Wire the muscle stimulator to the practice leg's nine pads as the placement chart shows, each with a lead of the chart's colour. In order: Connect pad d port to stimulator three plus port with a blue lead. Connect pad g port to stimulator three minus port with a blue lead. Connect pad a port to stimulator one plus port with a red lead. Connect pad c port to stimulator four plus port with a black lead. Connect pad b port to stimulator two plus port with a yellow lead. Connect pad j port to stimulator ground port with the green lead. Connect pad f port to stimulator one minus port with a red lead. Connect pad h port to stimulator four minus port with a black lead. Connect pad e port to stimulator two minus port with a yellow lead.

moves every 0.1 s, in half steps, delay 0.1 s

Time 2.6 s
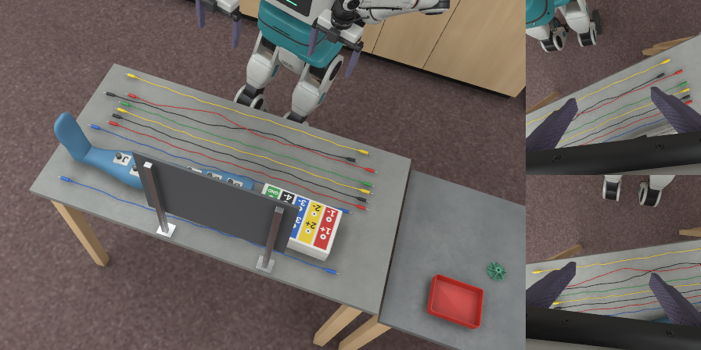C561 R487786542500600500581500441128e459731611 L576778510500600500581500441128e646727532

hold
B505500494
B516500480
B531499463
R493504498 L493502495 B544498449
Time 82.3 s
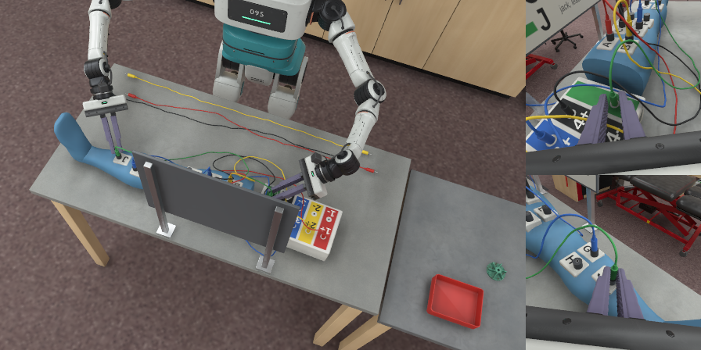C561 R409832453523560424404500471012e393780579 L533837421419557484481500598020e615804502

R500502503
hold
R496490511503498503500 L511488501500500497500
R490462529505496506500 L529462504501502494500
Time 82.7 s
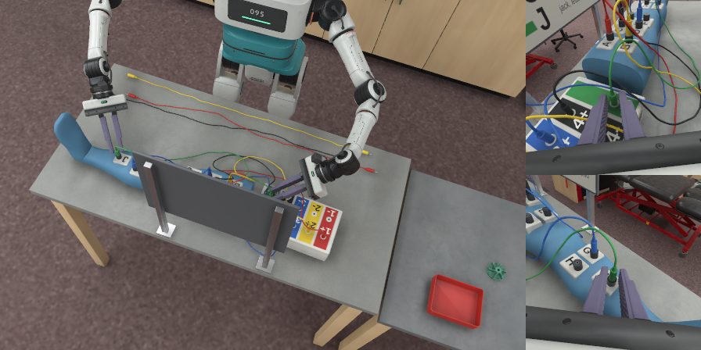C561 R409831453523560423404500472019e392780580 L533837421419557484481500598020e615804502

R487442541510494510500 L546440509500504487500
R490436544520490518500e500454510 L556432511500506474500
R488438546526486523500 L563430511498508466500
R489440550527484524500 L567432510498508463500
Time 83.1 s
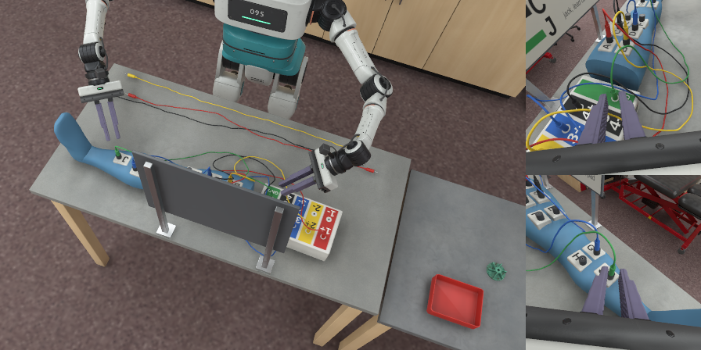C561 R406818462521570431406493465019e392771583 L544824423428568487485503599020e619792500

R491450559527484524500 L573438510498508463500
R492458566527484524500 L577444512499508464500
R495474573527484524500 L583456513499508464500
R498490577527486524500 L585468516498510463500
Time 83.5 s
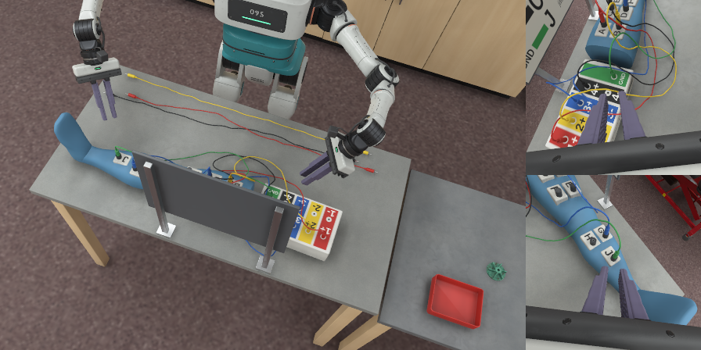C561 R404808473515583446412486454019e393766584 L558812425445583489491508599020e619782499

R499506578529486526500 L589482520498510463500
R504518577529484526500 L590496525498508463500
R505528576529484523500 L588512529498508463500
R504538571529484523500 L586526533499510464500
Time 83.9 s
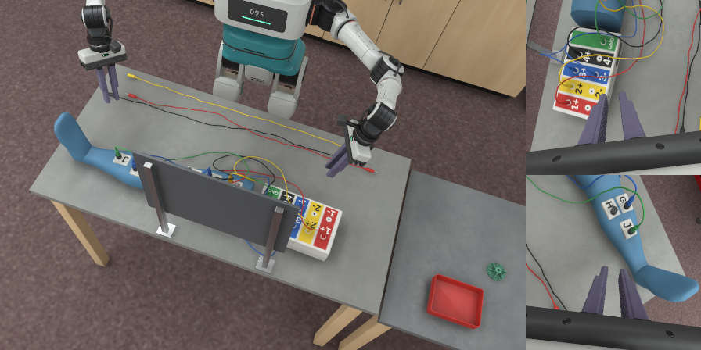C561 R404809492502594467422481440019e393763587 L580808430472595490501511599020e623774502

R505544569527484524500e501492502 L580538535499510464500
R506548565527486524500 L574546540499508464500
R507550562527486524500 L570552544499508464500
R507554559527486524500 L564554543499508464500
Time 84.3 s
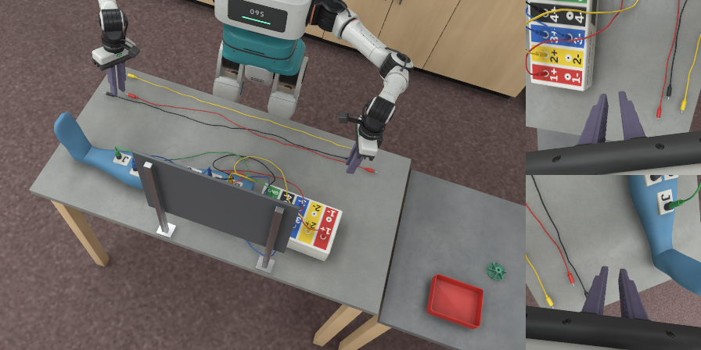C561 R405819507487598486433481428019e393762587 L597817438498599489511511599020e633777509

R507556556527486524500 L560558544499508464500
R506558555527484524500 L556562547499508464500
R507560553526484523500 L555564548499508464500
R508562551526486523500 L551564549499508464500
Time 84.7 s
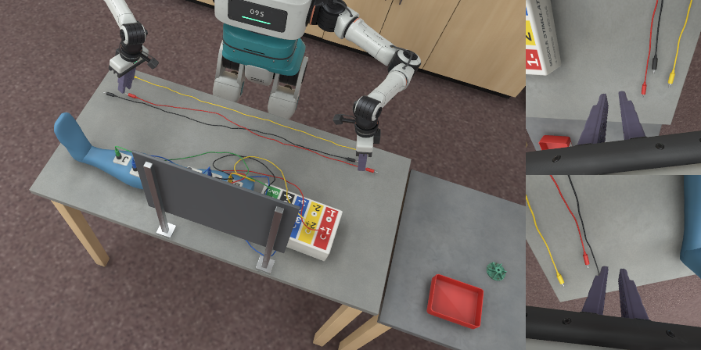C561 R407830518472596501444484419019e393763584 L609828447521597487519509598020e639780514

R505562547526486523500 L546564547499508464500
R504560543527486524500e515504449 L542566545499508464500
R504554533526486523500 L536560538498508466500
R501546523525486521500 L526550525499508470500
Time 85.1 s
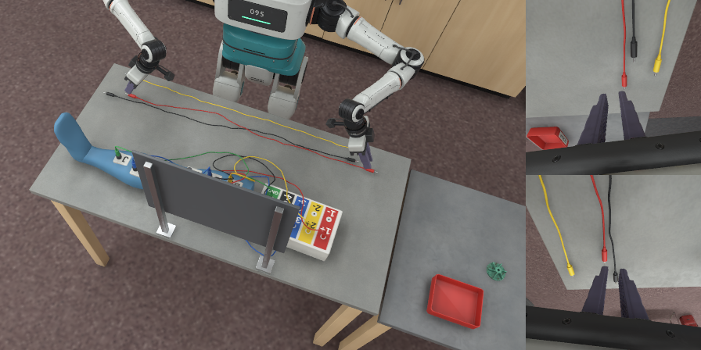C561 R408845529452586517457494410019e397765572 L621844458548586483528503596020e644784520

R499532514518490516500 L514532514501504479500
R501514504 L504514505500502490500
R501502502
hold
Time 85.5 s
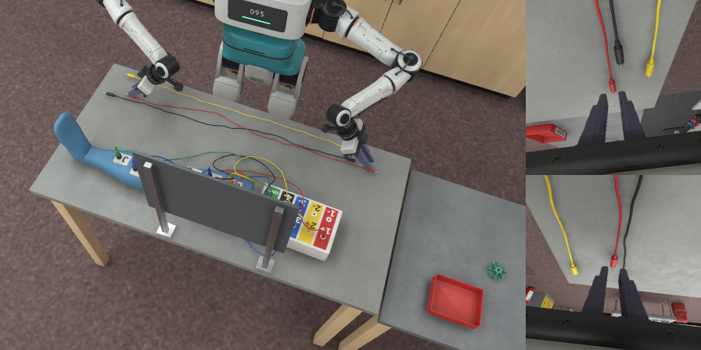C561 R408850531443579523462500407019e399767566 L623850461558579480531500595020e643786519

hold
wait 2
R500502500 L500502500
hold
hold
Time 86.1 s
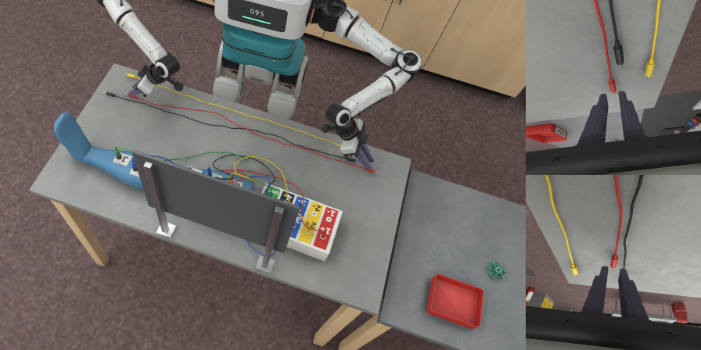C561 R408850532443579523462500407019e399767566 L623850461558579480531501595020e643786519

L500500500
hold
R498504501 L502502499
R491520505 L510520497502500499500
R483534511 L519536495
R488536510 L515538496
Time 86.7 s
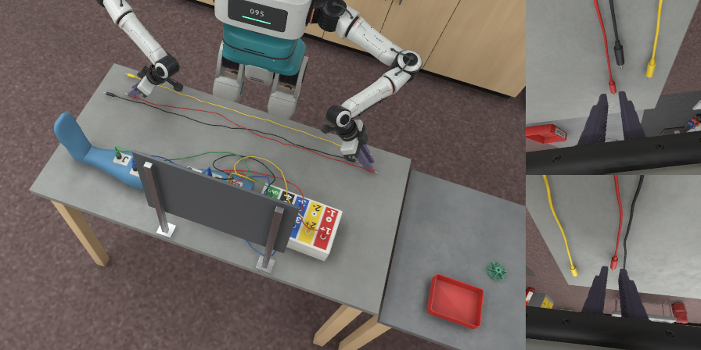C561 R407853532443579523462500407019e398769567 L625853460559579481531500595020e643787520

R497528505500498500500 L504528499
R502516499 L500514500
hold
R502504499500500500500 L500502500
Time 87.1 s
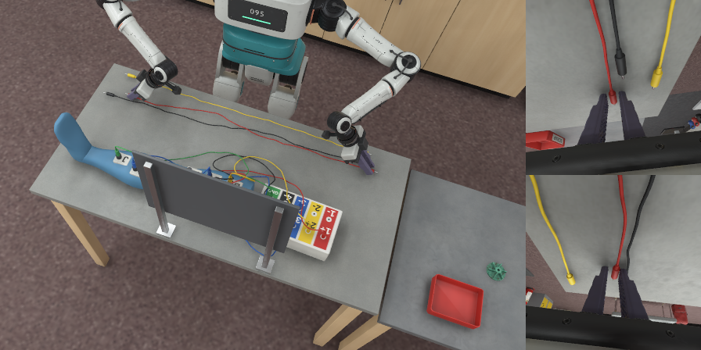C561 R406858533443579523463500407019e398771566 L626858460559579481531500595020e643788520

R502504499500500500481 L500502500500500500480
hold
hold
hold
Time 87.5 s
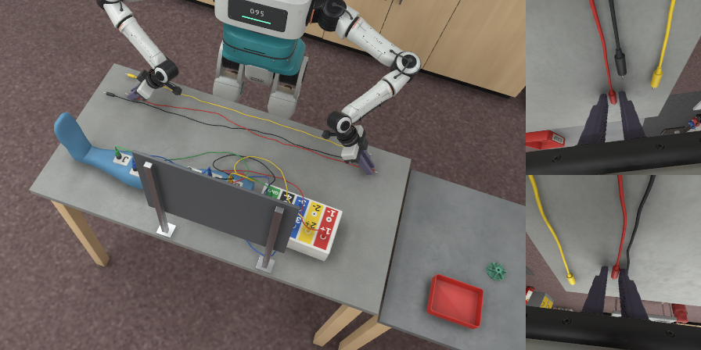C561 R406858534442578523463500407012e398771566 L626858460559579481531500595019e643788520

hold
hold
R502500496497500497500 L500498500500500503500
R516480482493500488500 L494472502500494513500
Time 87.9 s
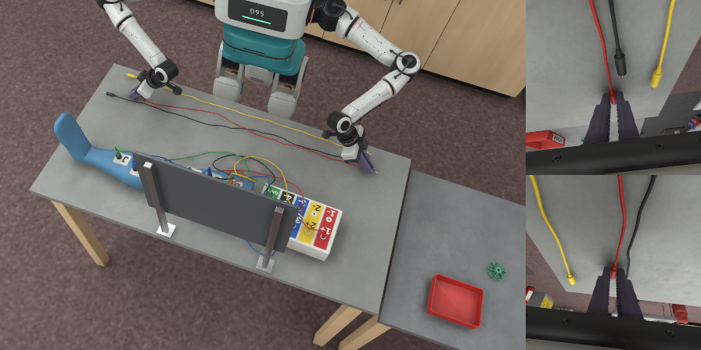C561 R406858533443579523463500407011e398771566 L626858460558579481531500595011e643788520

R533454468491502479500 L489442506499490524500
R546436455488504473500 L489420506497488531500
R551432445487504472500 L491412505495486532500
R552434437486502470500e505468503 L490408498498486533500
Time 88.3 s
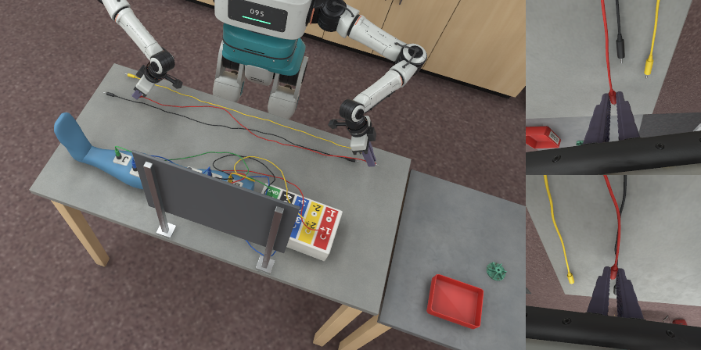C561 R415846524459590516460499408011e398766570 L624842461542589483522508597011e648783526

R552436434484502471500 L488408489498486533500
R551436430484502471500 L482410478498486533500
R548436429486502470500 L479416468497488531500
R547438428486502470500 L473426455495488532500e481480474
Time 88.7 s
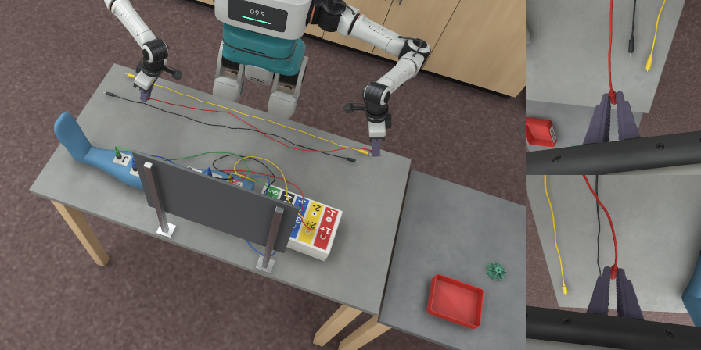C561 R426831509480598506459498409011e400761568 L620822457520597485510513599011e648779526

R546440426484502471500 L468436446495486532500e476478468
R544442425484502471500 L462450438495486532500
R540444423484504471500 L459464430495488532500
R541446420484504471500 L456478427495488532500
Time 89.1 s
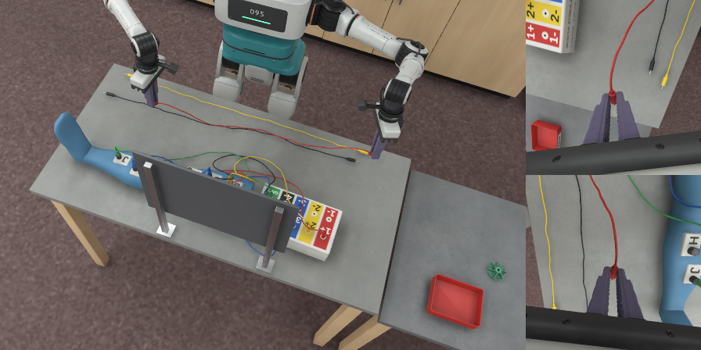C561 R436818492502600496456497410011e403758563 L612811444496599484496516599011e642775517

R541450417483502470500 L455490426495486532500
R538456417483502470500 L455502429495486532500
R538460414484504471500 L453512430495486532500
R540466413484504471500 L453520433495486532500
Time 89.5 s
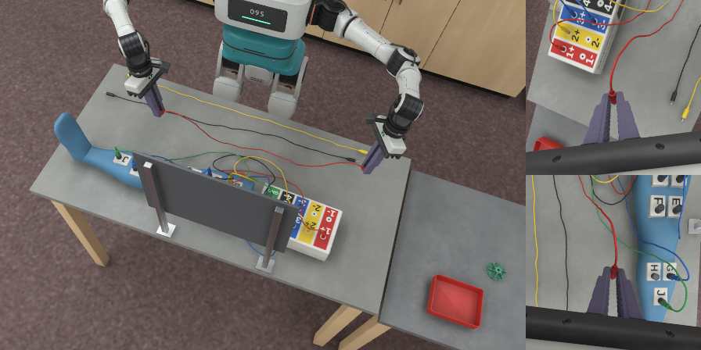C561 R443809476521597486454497411011e406759558 L603810430477595481483515597011e635775511

R542478412484502471500 L454528434495486532500
R543492413483502470500 L454532437495486532500
R546506414483504470500 L453538443495486532500
R548524420484504471500e526536466 L454544447494486533500
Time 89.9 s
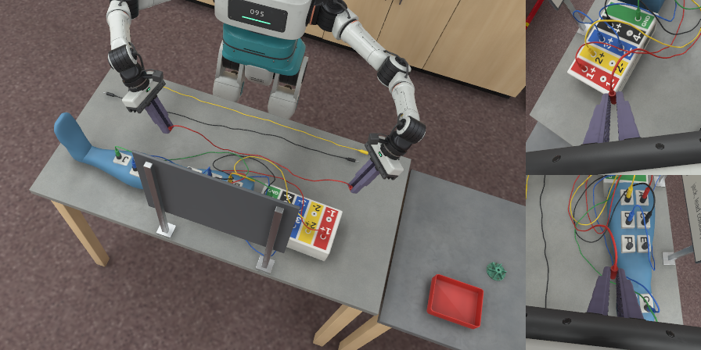C561 R453805457542587475452498412011e414762548 L593816416456587476470511595011e628778505

R551538427484504471500e521544472 L455548451495486532500
R553552439484504471500 L456550456495486532500
R549558449484504471500 L457550463495486532500
R539550466486504473500 L466542474496486529500
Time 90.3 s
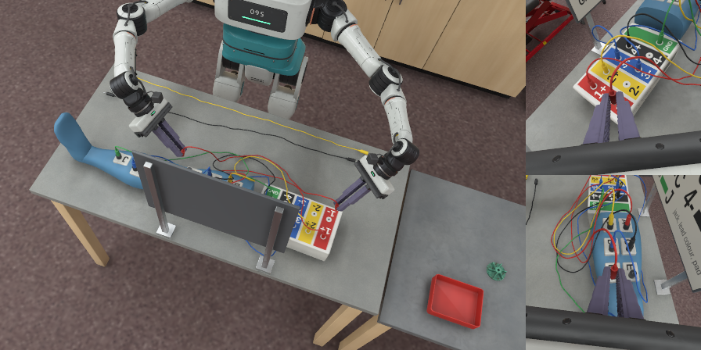C561 R465816441560571464449499414011e419776540 L581828405437571467457504590011e623789502

R528538480488502476500 L478532482496488527500
R515520493491500486500 L490516490497494515500
L497506497499498506500
R500500500
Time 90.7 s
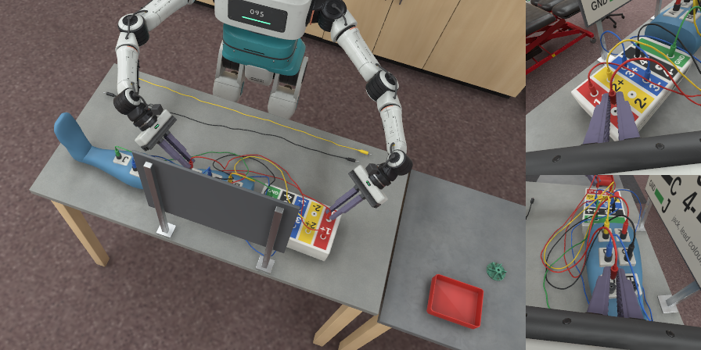C561 R469821438567561459448500414011e419783541 L578832402431562462452500588011e623794503

hold
hold
R495502504 L507500502
R489502506 L511500504
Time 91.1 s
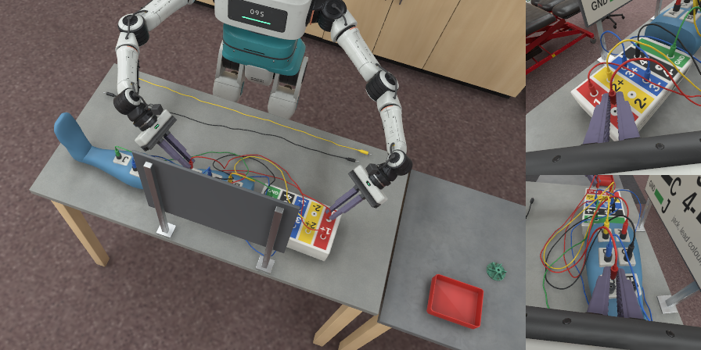C561 R469821438567562459448500414011e419783541 L578832403431562462452500588011e623794503

R488504505503500500500 L511502504498500501500
R494506502 L507506502
R498512501 L504514502
R500520500 L501520502
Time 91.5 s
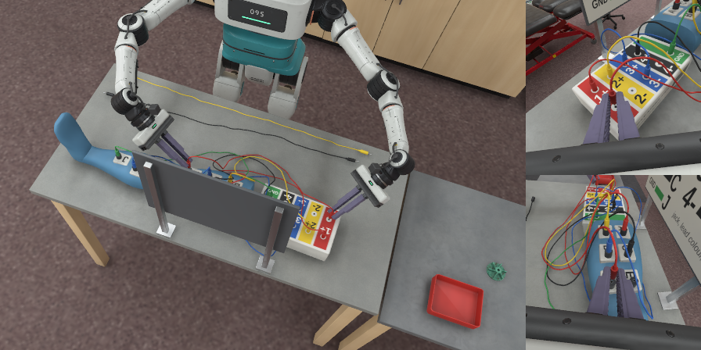C561 R467823439567562460448501414011e418784541 L580834403431561462452500588011e624795504

R498532501 L500530500
R500538500500502503500 L500540500502500499500
R500542500 L500544500502500496500
R500538500 L500538500
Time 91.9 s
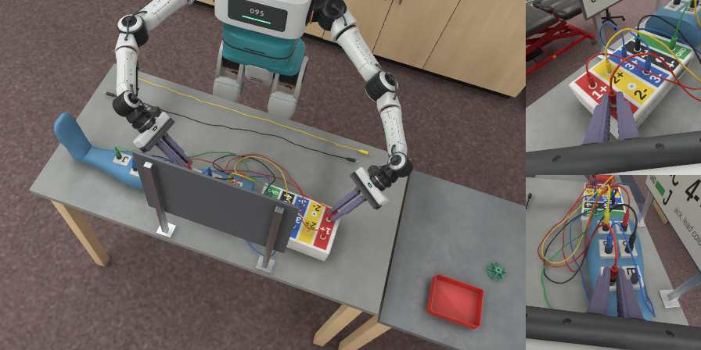C561 R467826439567561458447499415011e417786542 L580837403430560461452501588011e623797504

R500522500505498503500 L500522500
R500502500504498502500 L500502500505500496500
R500498500 L500498500503500497500
hold
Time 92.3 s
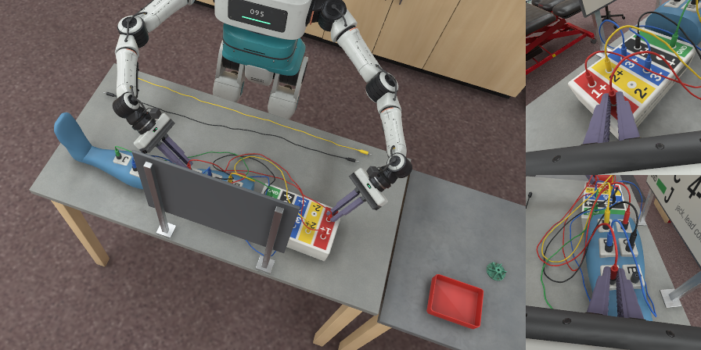C561 R467827439567562459448500415011e417787542 L580838403431561462452500588011e624797504

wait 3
R500496500 L501496502
hold
hold
R498496501500500500510 L501496502501500502510
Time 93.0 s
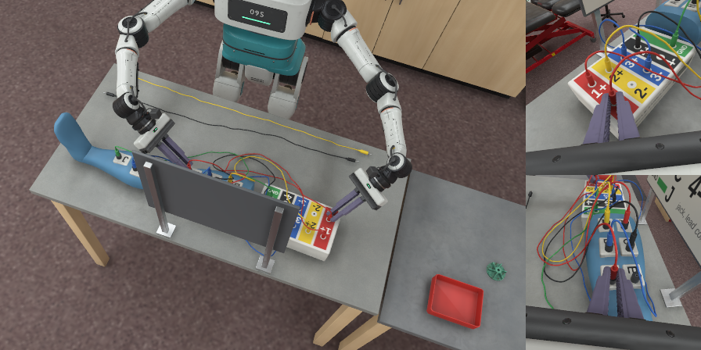C561 R467827439567562460448500414011e418786541 L580838403431562462452500588011e624797504

R498496501500500500508 L501496502501500502508
hold
hold
L500502500
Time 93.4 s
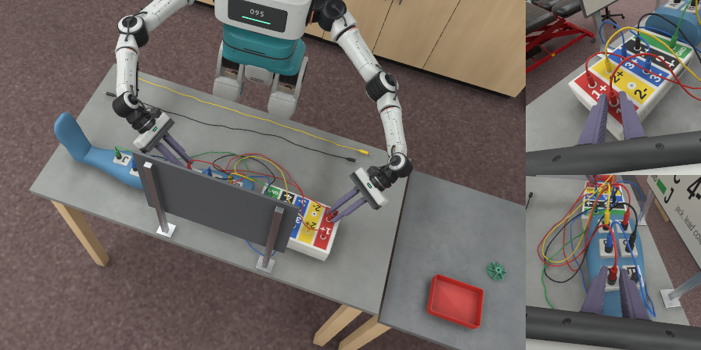C561 R467826439567562459448500415021e418786541 L580837404431561462452500588019e624797504

hold
R492486506501500502500 L508488506500502497500
R476458517502500506500 L524462514499502493500
R460432530505498512500 L535442521501506486500
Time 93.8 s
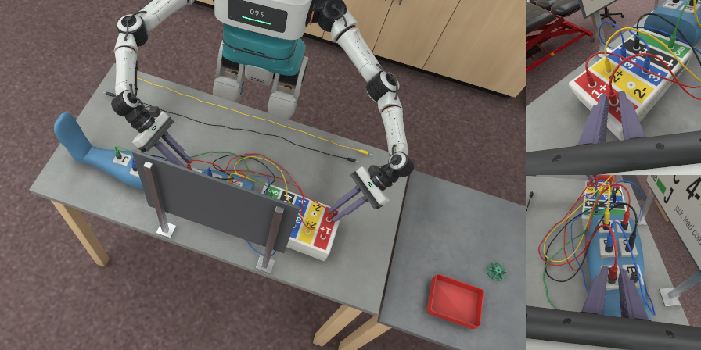C561 R464822441566564460448500415019e416783543 L583834405432563462452501588019e626795505

R452418539509496521500 L536436525503510475500
R446418547514496530500 L536438528505512468500
R442424558515496531500 L538440531505512465500
R439436568515496531500 L536444535505514465500
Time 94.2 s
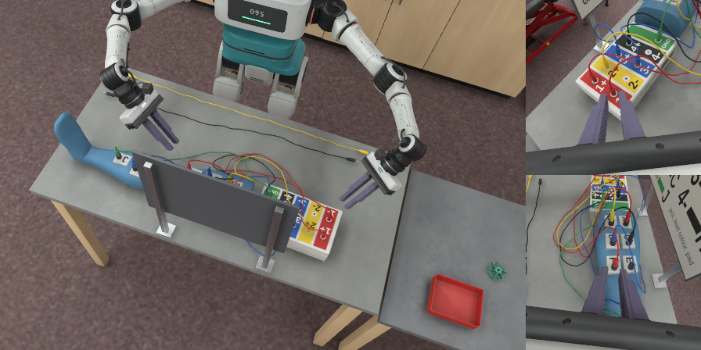C561 R455807449555576466450498413019e414772545 L590821410442575468460507591019e627787505

R437452578514494533500e484440534 L533450543505514465500
R436472586514494533500e476450543 L529460554505514465500
R437492593515496531500 L529476564505512465500
R438512595515496531500 L524494568506512467500
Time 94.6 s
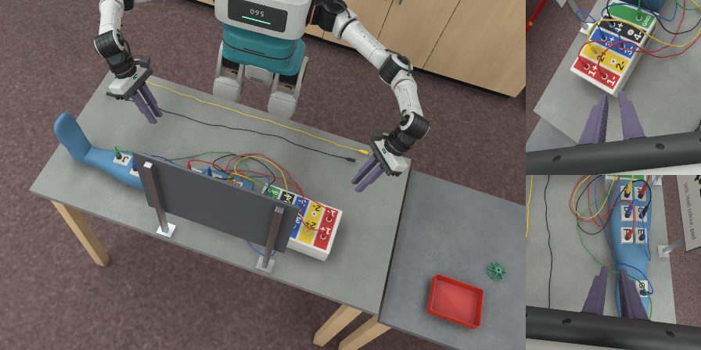C561 R439798469533592477454495411019e408758556 L598811422465590476473515595019e631777508

R438528592517494533500 L519512570506514467500
R440540588517494533500 L514526568506514467500
R440548585515494531500 L513534567506514467500
R442554584517496530500 L509540565506514467500
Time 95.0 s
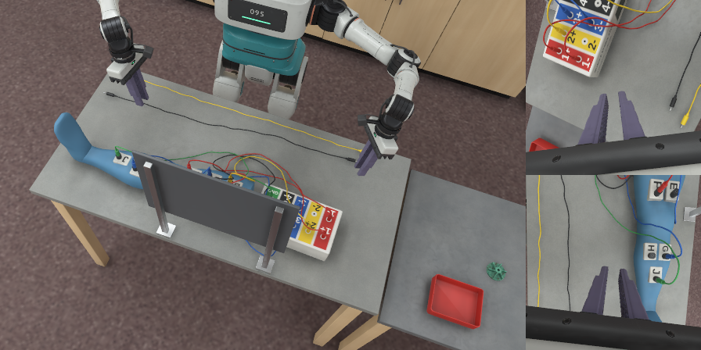C561 R428804487513598487458494409019e403757564 L601815435484597481485516598019e637777512

R442556581517496530500 L508544563506514467500
R443560575515494531500 L508546561506514467500
R441562574515496531500e482512538 L510548559505512465500
R441564574515496531500e484512537 L508550558505512465500
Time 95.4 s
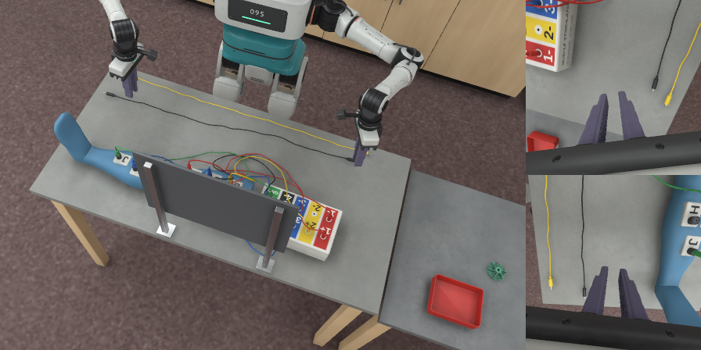C561 R413819506487599500463495407019e396761576 L604826451512598485501515599019e641780517

R442566571515496531500 L507552556506512467500
R442568568515496531500 L506552555506514467500
R439570565515496531500 L506554552506514467500
R440570562515496531500 L508554548506512467500
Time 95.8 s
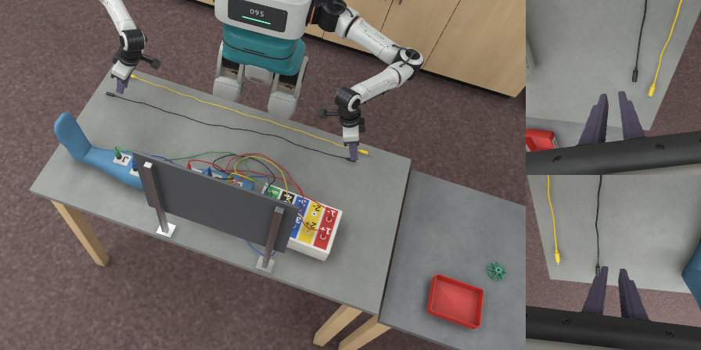C561 R402832519467594508467497406019e394765581 L605836461532593485513511599019e642782517

R440572559515496531500 L508554545506512467500e483510483
R450566549513496528500 L506550536505512468500e481508480
R464554535512496527500 L505542525503512469500e473506473
R480534519508496519500 L504530515504508476500
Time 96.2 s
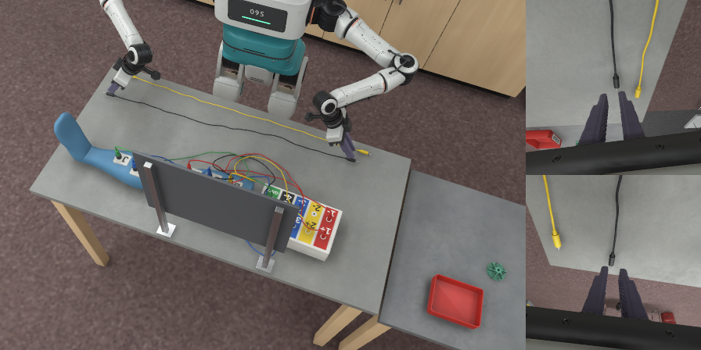C561 R389848532444581517470500404019e392771583 L607848470556581484525502597019e637785513

R492514506 L503512503502504490500
hold
R500500500500500500500
L500500500500500500500
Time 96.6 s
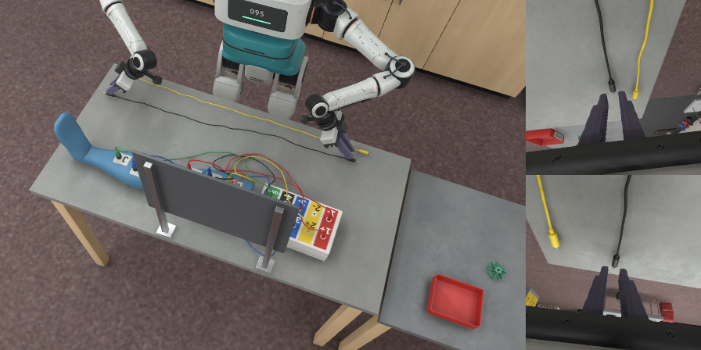C561 R388850533441579518471500404019e392772582 L607850471559579483527500596019e636786511

R494510499 L506512498
R484530503500502500500 L517532496
R483540504 L519540495
R493534504 L509534498
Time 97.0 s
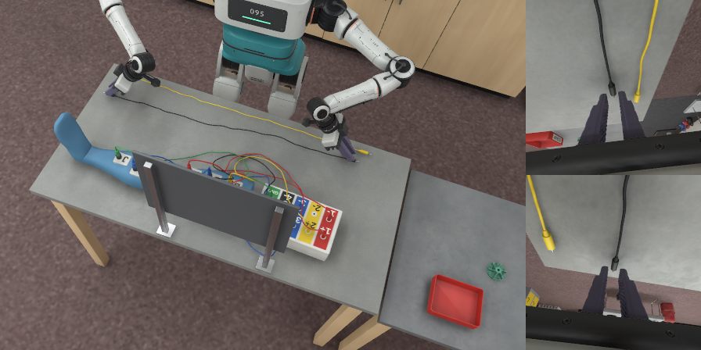C561 R386854533441579519470501404019e392773582 L610854470560579484527500596019e636786512

R498520501 L500520500
R500510500 L498510501
hold
L500500500
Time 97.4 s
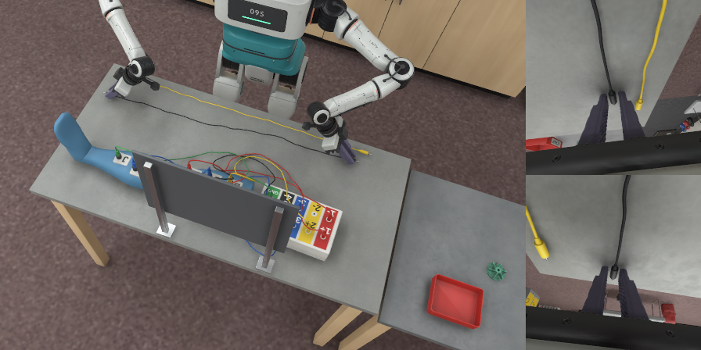C561 R385858533441579518471500404019e392775582 L610858470559579483527500596019e636788512

R500500500500500500481 L500500500500500500481
hold
hold
hold
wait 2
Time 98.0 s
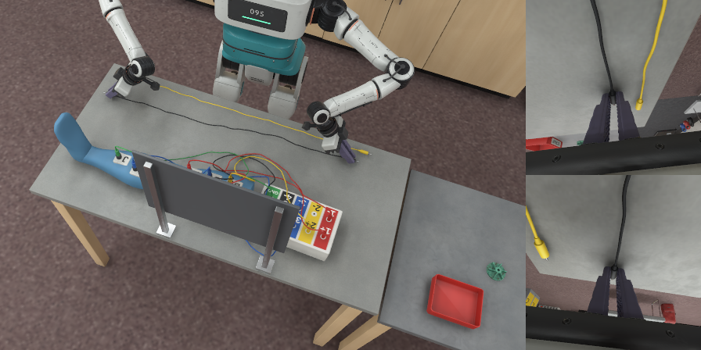C561 R385858533441579518471500404011e392775582 L610858470559579483527500596011e636788512

R507486496496502495500 L496482498498496507500
R520460489490504485500 L486452496497490518500
R531436477487506477500 L476424493494486528500
R537426470486506473500 L473408489493486529500
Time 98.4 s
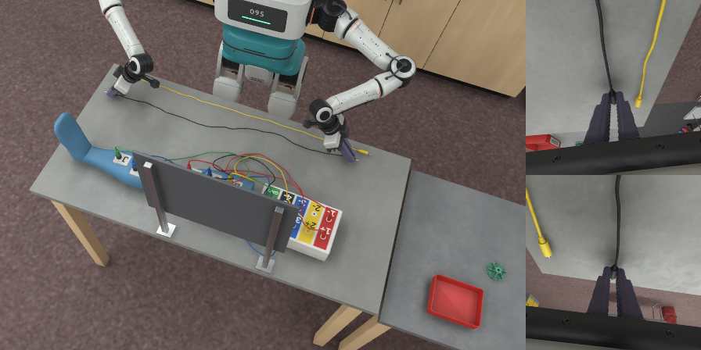C561 R388852532448584515469498405011e391773586 L608851470553584485522504597011e639784515

R541422461486508473500e502468512 L472402484493486529500
R540420457486508473500 L472400482494484531500
R540420451484508471500 L469400478493484532500
R539424450484508471500 L466400474493484532500e495466497
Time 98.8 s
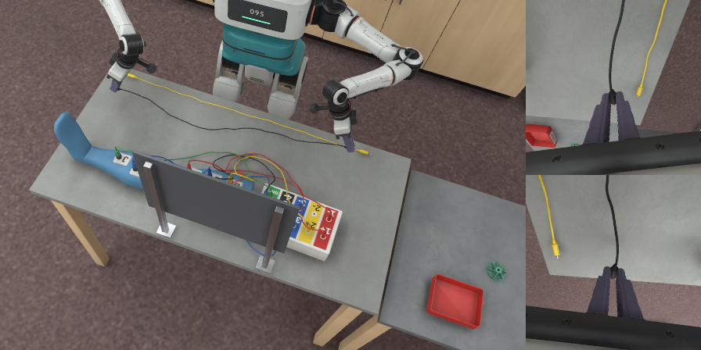C561 R397835523467594507463494407011e392767588 L602829466533593485509513599011e641778517

R537426447484506471500 L460404470493484532500e491466492
R536426442483506473500 L458408467493484532500e487462490
R535428438483508473500 L451414462493484532500e480462485
R532434435482508471500 L445422455491484533500
